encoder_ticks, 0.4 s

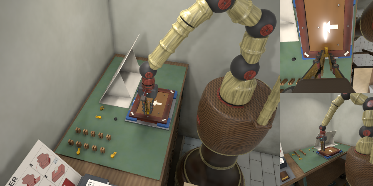R joints -1 -1 48 97 0 34 111, 497 4 96, 0 0 -100, -94 35 0, 14. Torso joints 297. Base. Camera 576 845 1035, -3 -72 -69, -100 7 -3
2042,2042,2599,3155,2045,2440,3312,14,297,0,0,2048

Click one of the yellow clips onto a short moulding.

2034,2057,2611,3150,2048,2411,3301,0,297,0,0,2048
